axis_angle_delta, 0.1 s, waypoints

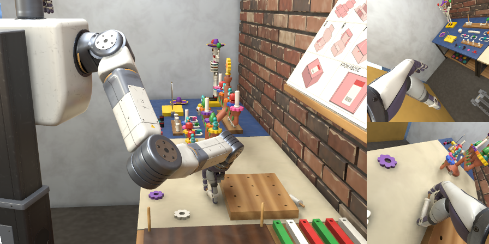R 252 -456 19, 1 0 -100, 86 51 1, 53, tips 15 0 125, 15 93 126, 7 44 67, -10 40 59, -21 40 53. L 548 299 587, 0 0 -100, -100 0 0, 96, tips 15 12 123, 21 -106 124, 4 -106 125, -13 -107 122, -28 -104 102. Base. Camera -920 -696 601, 93 26 -28, 27 -96 -1

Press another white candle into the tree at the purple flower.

right position: -0.2 1.2 -0.1; rotation: 0.04 -0.08 1.00 5.5; gripper: 3.9; thumb: 0.0 0.9 0.1; index: 0.0 -0.9 0.1; middle: 0.0 0.0 -0.2; ring: 0.0 0.1 -0.2; little: 0.0 0.0 -0.1
left position: 0.0 -0.1 0.0
base: 0.0 0.0 0.0
